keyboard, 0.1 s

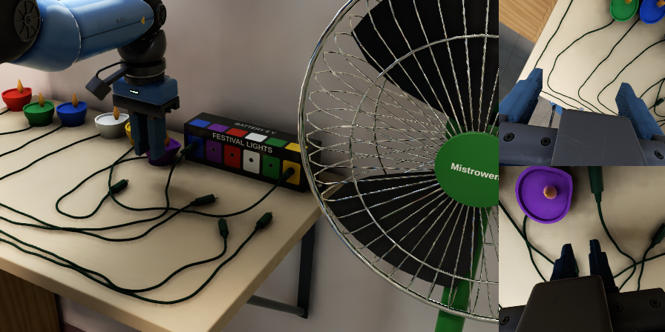R -155 445 904, 1 100 2, 87 0 -50, 21. L -491 277 1047, 0 100 0, 100 0 -8, 94. Base. Camera 505, 1 46 89, 100 -2 0

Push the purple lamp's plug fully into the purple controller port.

R> a15 f2 s11
